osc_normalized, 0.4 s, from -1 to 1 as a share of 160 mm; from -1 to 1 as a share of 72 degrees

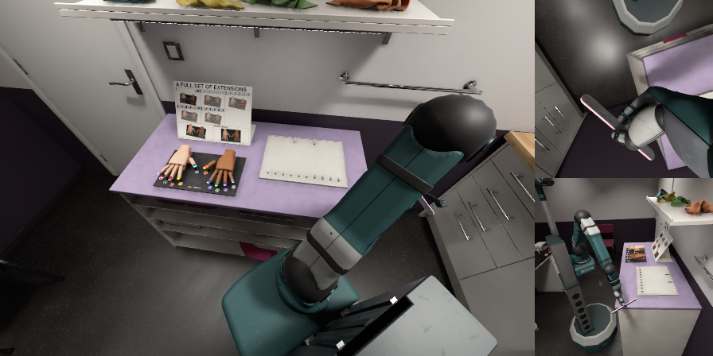R 103 -570 135, -9 -93 -35, 23 32 -92, 12, tips 15 32 123, 20 59 125, 4 59 125. Base. Head -29 52. Camera 6 136 781, 54 -30 -78, -49 -87 0

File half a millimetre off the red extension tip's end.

[0.000, 0.000, 0.000, 0.000, 0.000, 0.000, 0.99, -0.007, 0.005, 0.001, 0.000, 0.000, 0.000, 0.000, 0.000, 0.000, 0.000, 0.000, 0.202, 0.000, 0.000]
